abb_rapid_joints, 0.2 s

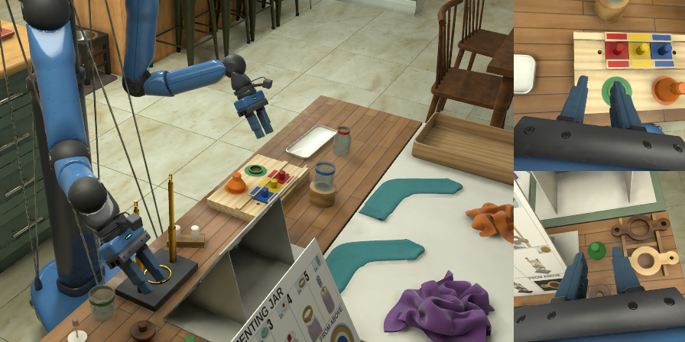R joints 41 22 91 27 -80 141, 594 -525 204, 67 1 -74, 2 -100 0, 36. L joints 20 -15 127 19 -80 150, 449 277 143, 58 -13 -80, -21 -98 1, 33. Torso joints 717. Base. Camera 1229 -1369 1133, -37 76 -53, 89 46 4
T_ROB_R: MoveAbsJ [41.2,22.5,90.5,27.5,-80.5,141.1], vmax, fine, tool0;
T_ROB_R: g_MoveTo 35.6;
T_ROB_L: MoveAbsJ [20.2,-14.8,126.6,19.1,-80.3,149.6], vmax, fine, tool0;
T_ROB_L: g_MoveTo 32.7;
Set_torso [716.8];
Set_base [0.0,0.0,0.0];

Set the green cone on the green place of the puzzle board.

T_ROB_R: MoveAbsJ [41.4,22.5,90.5,27.7,-80.6,140.9], vmax, fine, tool0;
T_ROB_L: MoveAbsJ [20.0,-15.0,127.0,19.0,-80.2,149.7], vmax, fine, tool0;
Set_base [-17.8,-23.4,2.3];
